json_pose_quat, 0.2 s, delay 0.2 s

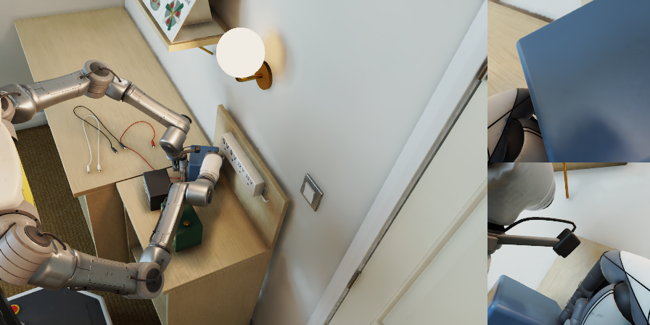R 742 130 906, 43 54 -72, 52 50 69, 0, tips 22 47 87, 18 56 133, 6 47 80, -11 43 72. L 658 187 783, -3 -43 -90, -38 -83 40, 0, tips 18 -41 121, 20 -61 122, 7 -48 68, -11 -47 60. Base. Camera 167 -875 2153, 40 56 -73, 88 -46 13
{"right": {"position": [0.742, 0.130, 0.906], "rotation": [0.104, 0.348, 0.861, 0.357], "gripper": 0.000, "thumb": [0.022, 0.047, 0.087], "index": [0.018, 0.056, 0.133], "middle": [0.006, 0.047, 0.080], "ring": [-0.011, 0.043, 0.072]}, "left": {"position": [0.658, 0.187, 0.783], "rotation": [0.217, 0.956, -0.195, 0.027], "gripper": 0.000, "thumb": [0.018, -0.041, 0.121], "index": [0.020, -0.061, 0.122], "middle": [0.007, -0.048, 0.068], "ring": [-0.011, -0.047, 0.060]}, "base": [0.000, 0.000, 0.000]}

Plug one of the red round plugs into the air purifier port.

{"right": {"position": [0.742, 0.131, 0.897], "rotation": [0.098, 0.349, 0.863, 0.352], "index": [0.020, 0.042, 0.127], "middle": [0.006, 0.047, 0.081]}, "left": {"position": [0.666, 0.183, 0.783], "rotation": [0.218, 0.956, -0.195, 0.029], "thumb": [0.020, -0.062, 0.112], "index": [0.023, -0.043, 0.111]}, "base": [0.000, 0.000, -0.001]}
